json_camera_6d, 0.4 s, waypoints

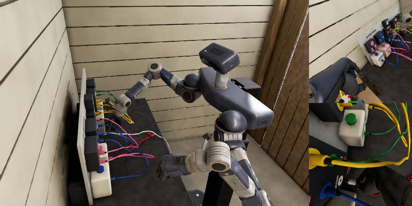R -301 187 1410, -43 87 -24, -8 23 97, 0, tips 14 35 126, 16 52 126, 7 45 65, -10 42 58, -22 41 53. L 45 262 796, -20 72 67, 95 31 -5, 12, tips 15 -28 124, 16 -66 125, 6 -44 75, -10 -40 66, -21 -39 59. Base. Camera 1014, 2 -86 -51
{"right": {"position": [-0.301, 0.187, 1.410], "rotation": [-0.897, -0.441, 0.027, -0.084, 0.229, 0.970], "gripper": 0.000, "thumb": [0.014, 0.035, 0.126], "index": [0.016, 0.052, 0.126], "middle": [0.007, 0.045, 0.065], "ring": [-0.010, 0.042, 0.058], "little": [-0.022, 0.041, 0.053]}, "left": {"position": [0.045, 0.262, 0.796], "rotation": [0.246, -0.626, 0.740, 0.950, 0.309, -0.054], "gripper": 0.012, "thumb": [0.015, -0.028, 0.124], "index": [0.016, -0.066, 0.125], "middle": [0.006, -0.044, 0.075], "ring": [-0.010, -0.040, 0.066], "little": [-0.021, -0.039, 0.059]}, "base": [0.000, 0.000, 0.000]}

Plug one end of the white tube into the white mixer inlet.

{"right": {"position": [-0.318, 0.187, 1.403], "rotation": [-0.909, -0.413, 0.055, -0.040, 0.219, 0.975], "gripper": 0.000, "thumb": [0.016, 0.047, 0.123], "index": [0.018, 0.042, 0.123], "middle": [0.007, 0.045, 0.065], "ring": [-0.010, 0.042, 0.058], "little": [-0.021, 0.041, 0.053]}, "left": {"position": [0.044, 0.262, 0.796], "rotation": [0.246, -0.626, 0.740, 0.950, 0.309, -0.054], "gripper": 0.012, "thumb": [0.015, -0.028, 0.124], "index": [0.015, -0.066, 0.125], "middle": [0.006, -0.044, 0.075], "ring": [-0.010, -0.040, 0.066], "little": [-0.021, -0.039, 0.059]}, "base": [0.000, 0.000, 0.000]}
